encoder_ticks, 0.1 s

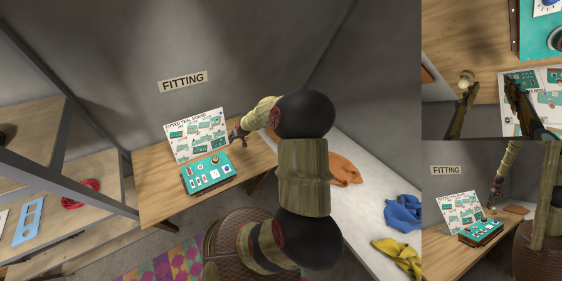R joints 3 5 40 100 2 12 -17, 621 -30 143, 40 -2 -92, -18 98 -9, 63. Torso joints 267. Base. Camera 47 185 914, 59 -5 -80, -8 -100 0
2084,2108,2500,3185,2072,2179,1858,63,267,0,0,2048

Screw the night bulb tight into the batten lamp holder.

2110,2115,2511,3178,2041,2112,1782,63,267,0,0,2048
